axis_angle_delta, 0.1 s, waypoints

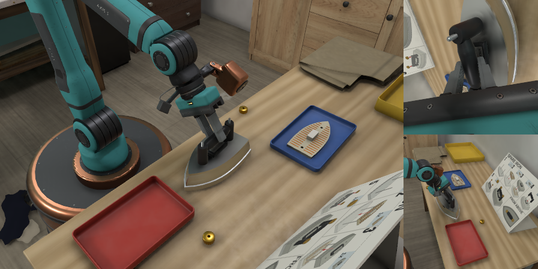R 583 68 92, 54 6 -84, -83 -10 -55, 26. Camera 1005 -390 668, -53 51 -68, 70 71 -1

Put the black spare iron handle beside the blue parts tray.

position: 0.0 0.0 0.4; gripper: 1.4
